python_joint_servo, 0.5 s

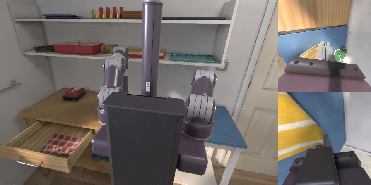R joints 9 64 30 65 0 -27 -87, 650 -280 856, 74 -11 -67, 65 -16 74, 6. L joints 9 43 26 109 0 -40 -111, 518 262 927, 66 10 -75, 74 -25 62, 6. Torso joints 801. Base. Camera -510 -70 1537, 88 20 -42, 23 -97 1
right.servo_j([0.154, 1.121, 0.526, 1.127, 0.000, -0.478, -1.517])
right.gripper.move(0.006)
left.servo_j([0.160, 0.754, 0.451, 1.902, -0.006, -0.696, -1.935])
left.gripper.move(0.006)
torso.move(0.801)
base.move(0.000, 0.000, 0.000)

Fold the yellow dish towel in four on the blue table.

right.servo_j([0.153, 1.141, 0.515, 1.106, 0.000, -0.468, -1.511])
right.gripper.move(0.000)
left.servo_j([0.160, 0.759, 0.450, 1.897, -0.009, -0.692, -1.938])
left.gripper.move(0.007)
